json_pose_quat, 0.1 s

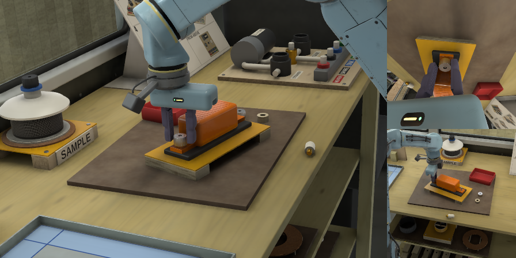R 564 -44 930, 1 0 -100, 100 6 1, 28. Camera 97 807 1331, 42 -83 -38, -90 -43 -6
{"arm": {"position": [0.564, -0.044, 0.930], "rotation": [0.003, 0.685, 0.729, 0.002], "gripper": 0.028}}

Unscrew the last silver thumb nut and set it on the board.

{"arm": {"position": [0.565, -0.052, 0.930], "rotation": [0.003, 0.847, 0.532, 0.001], "gripper": 0.038}}
